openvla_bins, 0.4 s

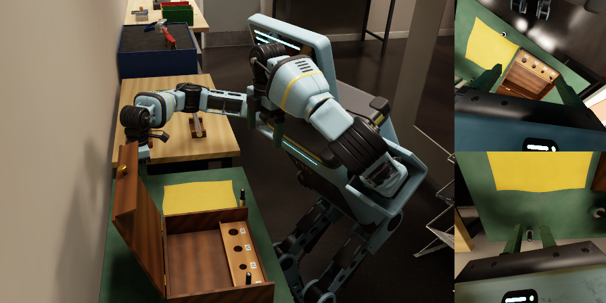R -278 76 1348, 1 86 50, 35 47 -81, 34. L 98 -48 1093, 0 86 51, 50 44 -74, 110. Base. Camera 871, 0 -86 -51

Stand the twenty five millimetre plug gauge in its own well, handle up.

87 143 127 128 128 128 78 128 128 128 128 128 128 255 128 128 128
